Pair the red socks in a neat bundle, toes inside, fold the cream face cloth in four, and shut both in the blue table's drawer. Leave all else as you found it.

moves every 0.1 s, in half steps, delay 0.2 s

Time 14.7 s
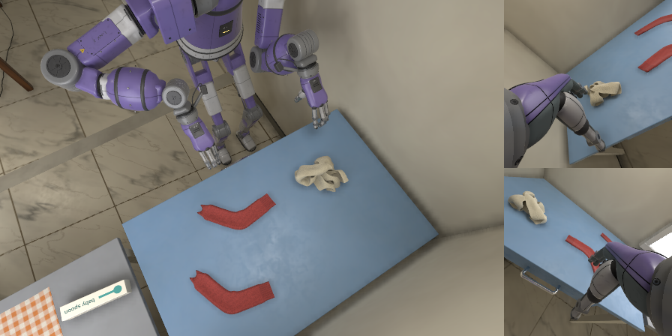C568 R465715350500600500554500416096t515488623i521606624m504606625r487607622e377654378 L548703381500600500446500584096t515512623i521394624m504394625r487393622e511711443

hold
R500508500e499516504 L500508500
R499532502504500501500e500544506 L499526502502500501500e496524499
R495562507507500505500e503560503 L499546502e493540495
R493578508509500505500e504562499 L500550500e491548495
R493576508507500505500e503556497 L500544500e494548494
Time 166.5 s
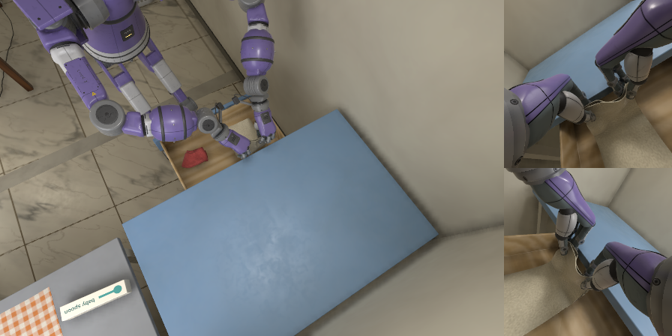C568 R493751368509599507591495458000t515538626i521552626m504553627r487547622e395684360 L511750378494599491451505587000t516462626i522448626m504451626r487453622e498665468

R499514525500500503500 L496516525501500501500
R494526552503500506500 L492530551506500503500e507504531
R487530569504500507500 L488536566506500503500e508508541
R482528566503500506500 L482532566506500503500
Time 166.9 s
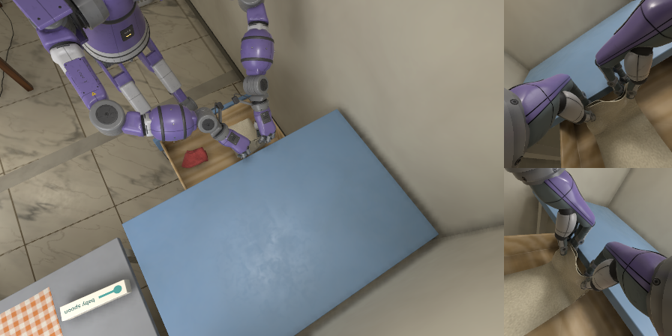C568 R492753371508599507591496458000t515538626i521552626m504553627r487547622e395686361 L510753382493599492451504587000t516462626i522448626m504451626r487453622e499666472

R472528567e495520510 L472532567
R465528568501500501500 L465528565503502503500
R462530562501498504500 L465532562504502502500
R465536557504498507500 L467534555506500503500
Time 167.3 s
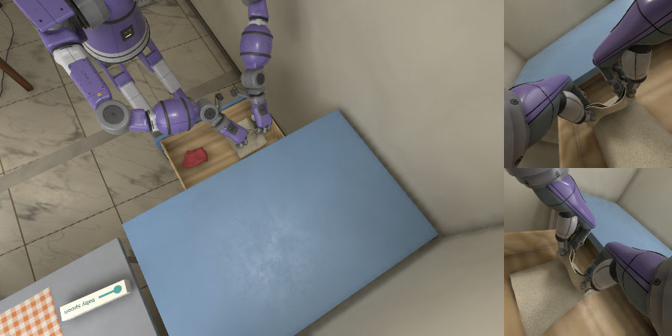C568 R487759385505600509591500458000t515538626i521552626m504553627r487547622e395691364 L505759396492600495451500587000t516462626i522448626m504451626r487453622e500669483

R473540547504500507500 L473538544507500505500
R479542539505500509500 L477540535508502506500
R485542525504498510500e508514514 L484540523510502505500
R491540514503498509500e509508513 L491538514508500503500
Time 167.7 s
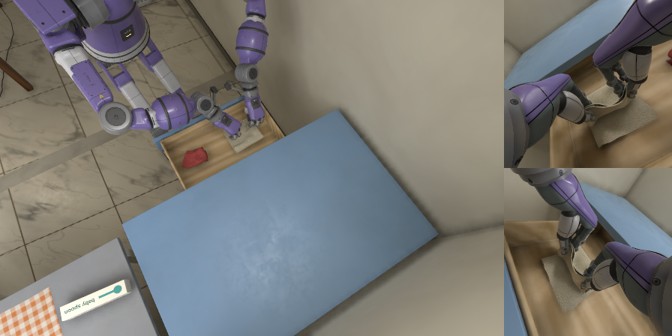C568 R481765395501599511591504458000t515538626i521552626m504553627r487547622e394695366 L499765406490599498452496587000t516462626i522448626m504451626r487453622e500673489

R495526507 L495524507506500503500
R497510503501500501500
hold
R499504499 L500504500
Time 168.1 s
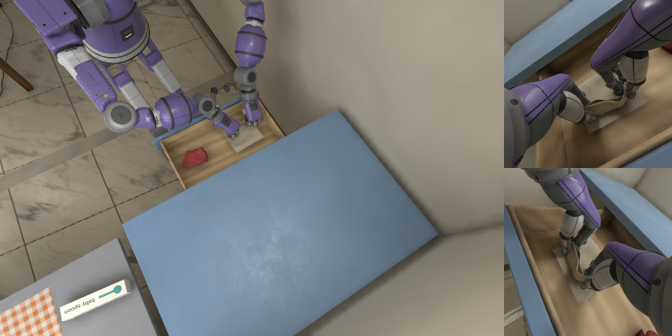C568 R479772399496599513591509459000t515538626i521552626m504553627r487547622e395698369 L497772410487599504453490588000t516463626i522448626m504452626r487453622e499675487

hold
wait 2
R497504500t502517494i499490496m500494497 L500504503t500485495m500504498
R496504501t501509496i499497498m500500498r500506501 L498504504t500493497i499501499m500497500r500493501
R494504503t500494498i500510500m500512499r499514501 L497504506t499506499i500488501m500489500r499484501
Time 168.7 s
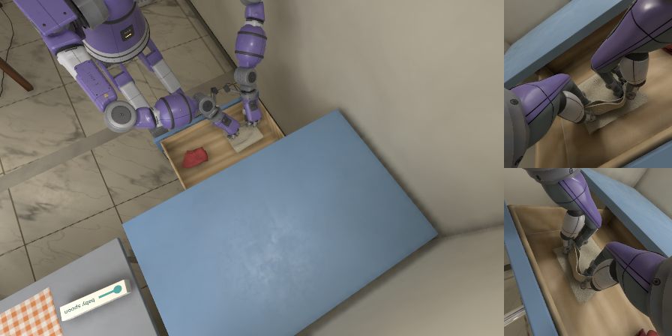C568 R479772400495599513591510459000t515538626i521552626m504553627r487547622e395698369 L497772410487599504453490588000t516463626i522448626m504452626r487453622e499675487

R494502503t500483499i499518500m500515499r499523501 L498502507t499516499i500481500m500478501r500476500
R496502504t500481499i500520499m500518499r500516500 L497502506t499518499i500480499m500482500r500482500
R498500504t500486500i500515499m500516500r502508499 L496500504i500488499m501483499r501490499
R498500504t500495500i500506499m500513500r501506499 L496500504t500505499m500492499r501494500
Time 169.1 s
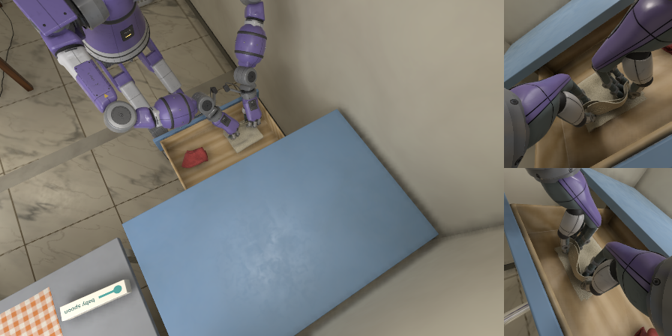C568 R478773400495599513591510459012t515533624i521561626m504561625r486561623e395698369 L496773411487599504453490588012t515468625i521439626m504442625r487439622e499675488

R498500504i500501500m500510500 L498500504t500501500m500496500
R496500504m500506501 L498500504
R496500504 L497498506
R498500504m500501501 L497500506m500501500
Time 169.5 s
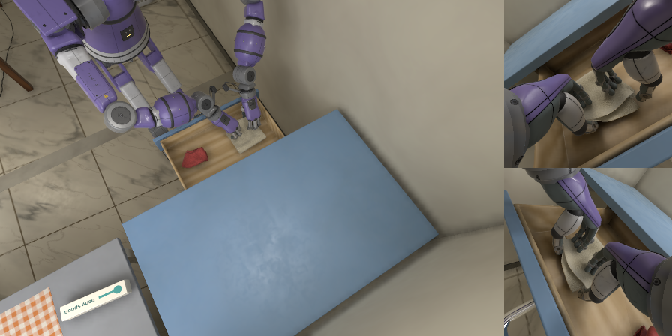C568 R477772401495599513591510459040t515520624i521574625m504576624r488572622e395698369 L496773412487599504453490588038t515480624i521427625m504426625r488427622e499675489

R497502506m500499501 L497500506
R495500510504500504500m500498501 L495498507504500504500e505486493
R494496511510498510500m500497501 L494494511510502510500
R491488517516496520500m500497501 L492486515518504516500e508462479
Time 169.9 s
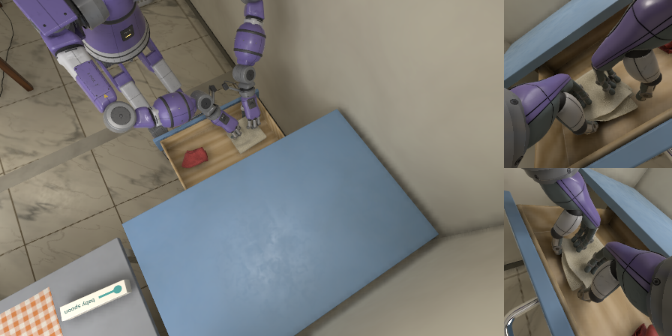C568 R477772402495599513591510459041t515520624i521573625m504579625r487573622e394699369 L495772413487599504453490588038t515480624i521427625m504427625r488426622e499675490

R491476519520496525500m500497501 L491476519523504522500e508462485
R494456514518498519500m500497500 L494454511518504519500e507464499
R500438503510498510500 L497438503510502510500
R503424494e507458478 L502424496
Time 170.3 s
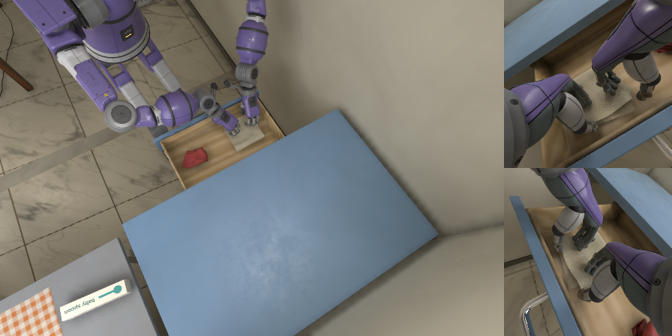C568 R475770406483596522589524462039t515520624i521573625m504575626r487573622e397696369 L493770416476596515456476586038t515480624i521427625m504427625r488426622e500669487

R505422493501500501500e507456478 L502424493
R506420492 L505420490501500501500
R505428493 L505428493
R503454494 L504454496
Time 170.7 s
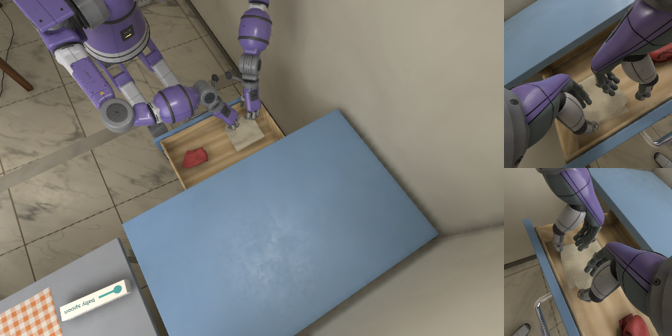C568 R475753405479594526588530464038t515520624i521573625m504573626r487573622e398686363 L493753416472594519458470586038t515480624i521427625m504427625r488426622e502659491

L501482499
R500500500
hold
R500502503500496497500t500497500i500503500m500503500r500503500 L500496503499500499500
